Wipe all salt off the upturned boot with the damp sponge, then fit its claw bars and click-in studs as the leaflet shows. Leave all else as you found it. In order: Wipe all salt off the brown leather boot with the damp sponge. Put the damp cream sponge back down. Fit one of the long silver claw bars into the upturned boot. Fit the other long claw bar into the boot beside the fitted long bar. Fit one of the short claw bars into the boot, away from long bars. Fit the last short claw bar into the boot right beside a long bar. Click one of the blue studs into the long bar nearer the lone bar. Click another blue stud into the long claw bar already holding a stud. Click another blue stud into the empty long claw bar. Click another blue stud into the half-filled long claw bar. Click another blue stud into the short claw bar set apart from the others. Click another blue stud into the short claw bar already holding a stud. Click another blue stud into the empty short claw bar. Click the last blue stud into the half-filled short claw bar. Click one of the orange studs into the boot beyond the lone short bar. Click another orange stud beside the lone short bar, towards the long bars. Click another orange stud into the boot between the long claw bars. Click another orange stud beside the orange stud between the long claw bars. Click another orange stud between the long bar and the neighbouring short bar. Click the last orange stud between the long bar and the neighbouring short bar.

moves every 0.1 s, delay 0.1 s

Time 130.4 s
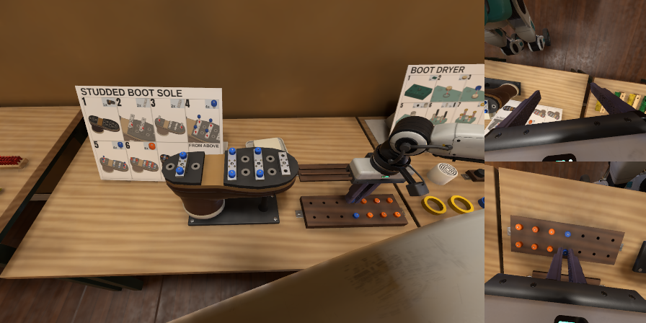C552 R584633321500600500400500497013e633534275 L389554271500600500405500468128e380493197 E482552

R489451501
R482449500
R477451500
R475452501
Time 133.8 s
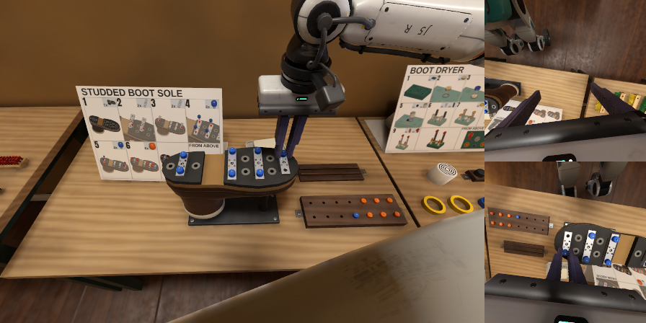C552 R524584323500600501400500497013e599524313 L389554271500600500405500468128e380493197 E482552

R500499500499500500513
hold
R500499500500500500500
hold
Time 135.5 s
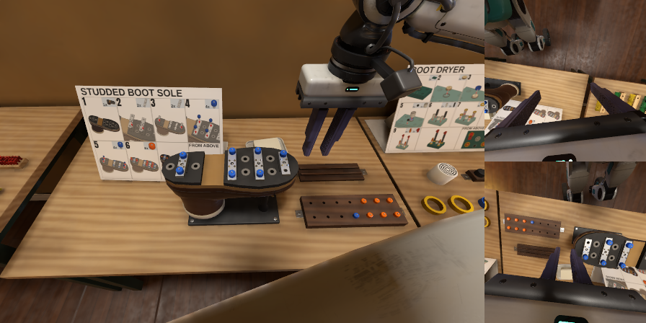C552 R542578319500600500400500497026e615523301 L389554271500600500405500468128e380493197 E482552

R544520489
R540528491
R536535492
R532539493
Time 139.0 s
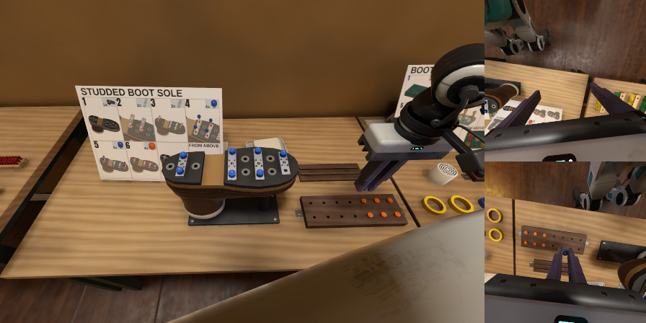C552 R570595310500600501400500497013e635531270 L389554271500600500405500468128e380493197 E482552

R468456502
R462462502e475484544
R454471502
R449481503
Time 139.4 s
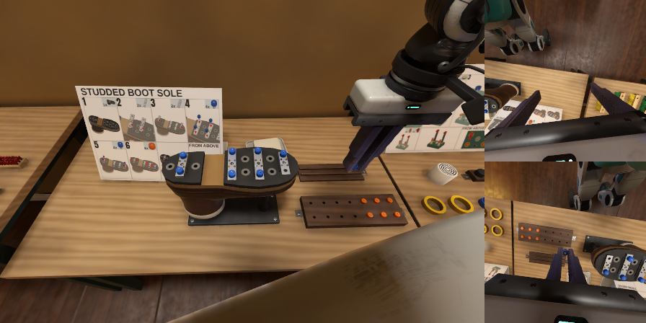C552 R555577311501600501400501497013e627527287 L389554271500600500405500468128e380493197 E482552

R446491502
R447498502
R455503502e462491528
R466506502e472494518
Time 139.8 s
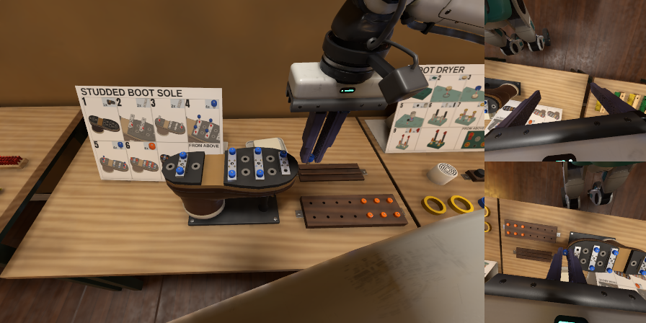C552 R534573312501600500400501497013e607520307 L389554271500600500405500468128e380493197 E482552

R481508501
R493510500
R499507500
hold
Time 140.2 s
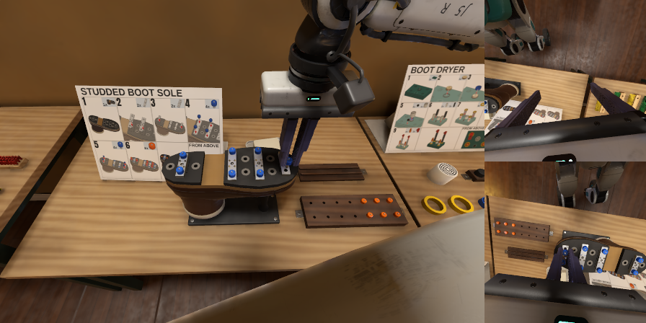C552 R525576312500600500400500497013e599519312 L389554271500600500405500468128e380493197 E482552

hold
hold
R500507501
R500515502
R501517501
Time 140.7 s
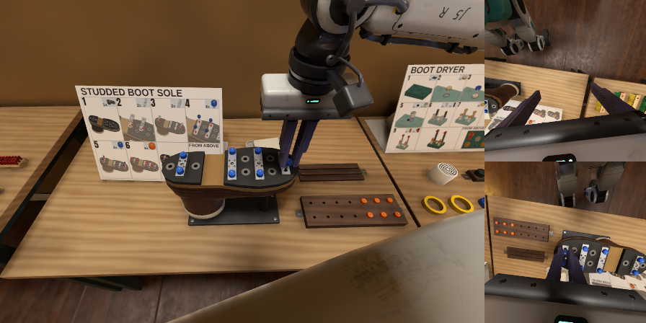C552 R525578312500600500400500497013e599520312 L389554271500600500405500468128e380493197 E482552

R500516500
R500514500
R500514500
hold
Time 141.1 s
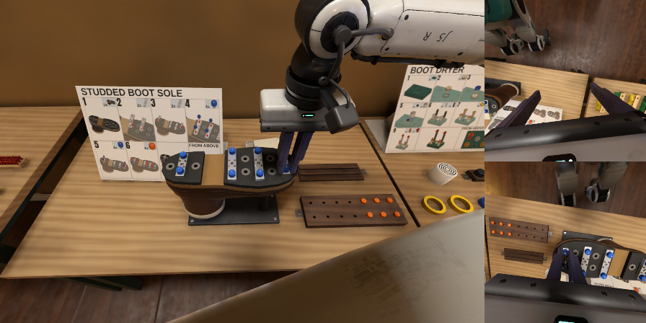C552 R525584313500600500400500497013e600523313 L389554271500600500405500468128e380493197 E482552

R500514501
hold
hold
R500509501
R500504501
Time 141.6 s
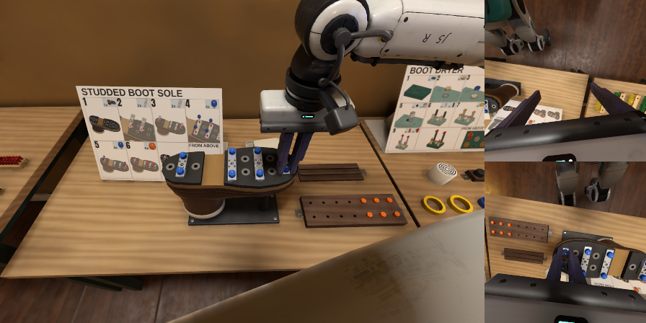C552 R525584313500600501400500497013e600523313 L389554271500600500405500468128e380493197 E482552

R500501501
R500499500500500500513
hold
hold
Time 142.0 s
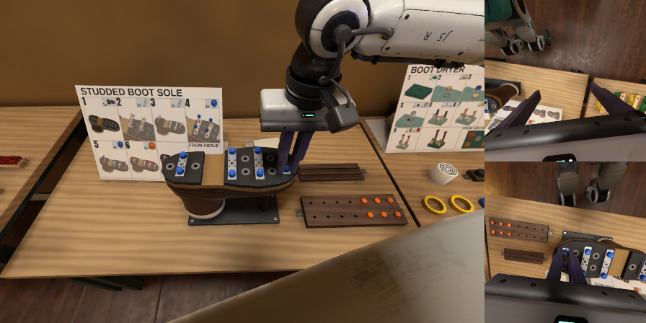C552 R525583313500600500400500497013e600523313 L389554271500600500405500468128e380493197 E482552

hold
hold
hold
R503490501500502500500
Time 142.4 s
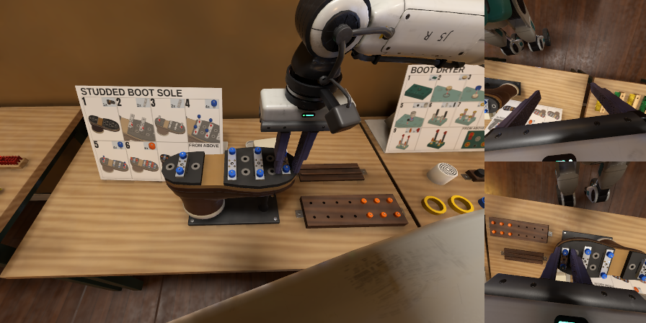C552 R525583313500600500400500497026e600523313 L389554271500600500405500468128e380493197 E482552

R507481501500506500500
R516485502500515500500
R525494503500524500500e523497484
R530499503500529500500e528501480
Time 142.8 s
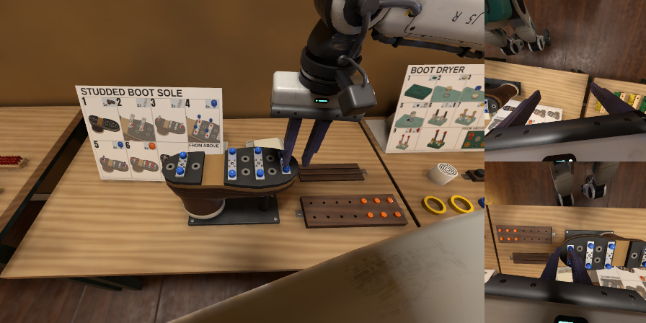C552 R530578313500600500401500514026e603521310 L389554271500600500405500468128e380493197 E482552

R532500504500530500500e527503478
R533502504500530500500
R534504504500531500500
R537509504500531500500
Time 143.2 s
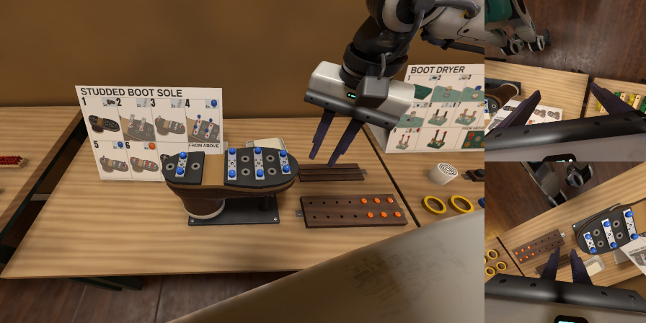C552 R544578315500600500418499557026e616522300 L389554271500600500405500468128e380493197 E482552

R540516505500529499500
R541524505499526499500
R541531505500522500500
R540535505500519500500
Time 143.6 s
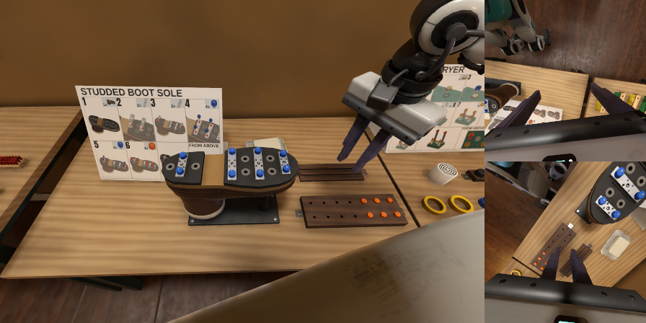C552 R562587318500600500450500586026e627528286 L389554271500600500405500468128e380493197 E482552

R538536504500517499500
R537536505501517499500
R537537505501517500500
R536538504500516500500
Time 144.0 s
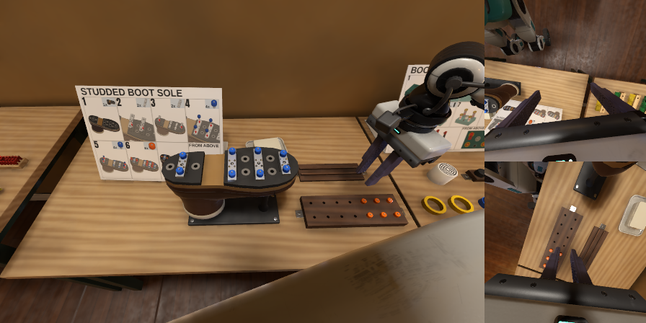C552 R579603320500600500475500597026e635532271 L389554271500600500405500468128e380493197 E482552

R533540504500514500500
R526545504501511500500
R518547503501508499500
R509543501
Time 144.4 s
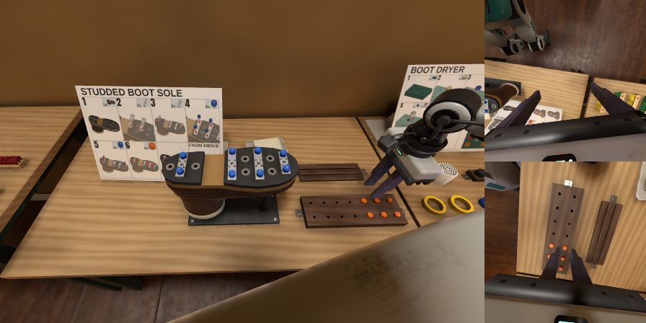C552 R592622321500600500495500600026e636532265 L389554271500600500405500468128e380493197 E482552

R502536500500501500500
R500524500
R500513501501500500500
R500506500
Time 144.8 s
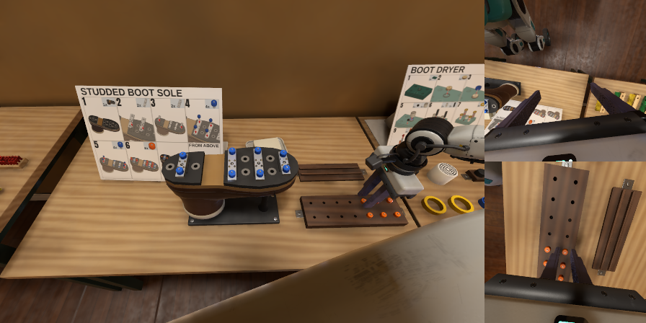C552 R594636322500600499497501600026e635533270 L389554271500600500405500468128e380493197 E482552

hold
hold
hold
R500500500500500500474
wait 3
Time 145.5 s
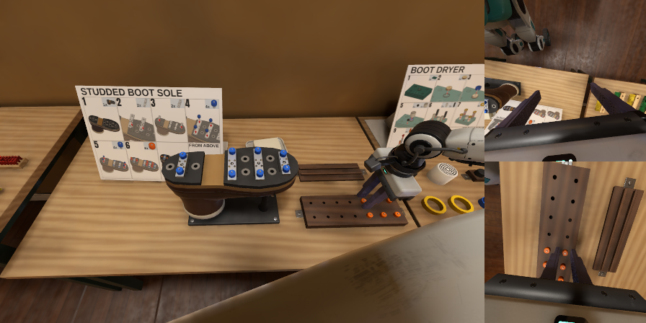C552 R594637322500600500497500600026e635533270 L389554271500600500405500468128e380493197 E482552

hold
hold
R500497500
R500486501
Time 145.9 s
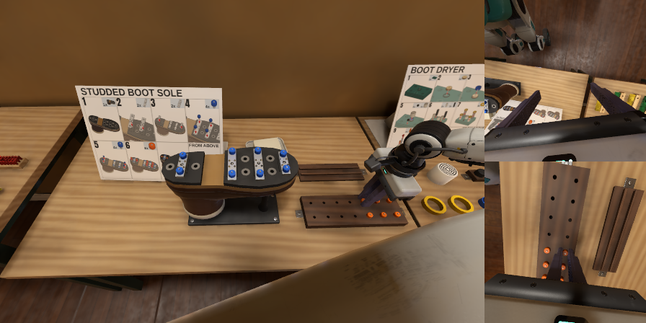C552 R594637321500600500497500600013e635533270 L389554271500600500405500468128e380493197 E482552

R499473501
R493461499e504500487 Le500499500
R487454499
R478453499
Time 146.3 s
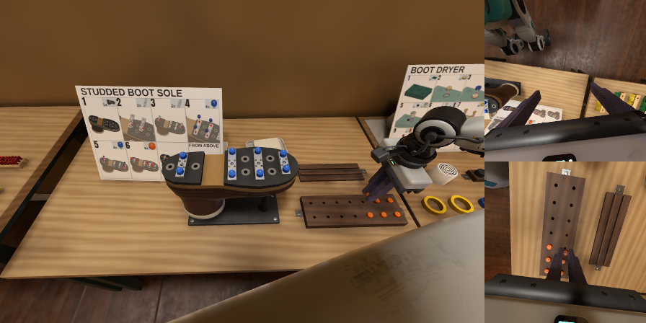C552 R593626322500600500497500600013e636532266 L389554271500600500405500468128e380493197 E482552

R472456498
R468457499
R467458499
R467459499
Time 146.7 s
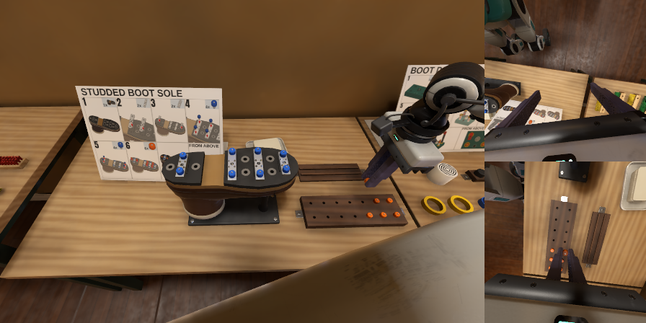C552 R581606321500600501497499600013e635532269 L389554271500600500405500468128e380493197 E482552

R466459499
R464461499
R461465498
R457471498e476486538
